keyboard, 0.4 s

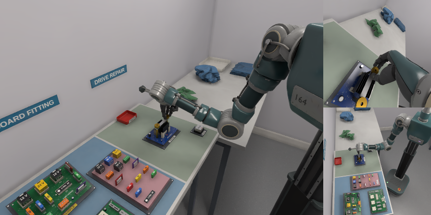R 32 579 847, 0 100 0, 49 0 87, 19, tips 15 30 124, 24 64 125, 6 64 125, -10 40 64, -21 39 58. Base. Camera 681, 0 53 85, 100 -1 0

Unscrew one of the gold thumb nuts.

> f1 w2 q37 l1 x15 thumb 0 2 -1 index 0 -1 -1 ring 0 0 -4 little 0 0 -3
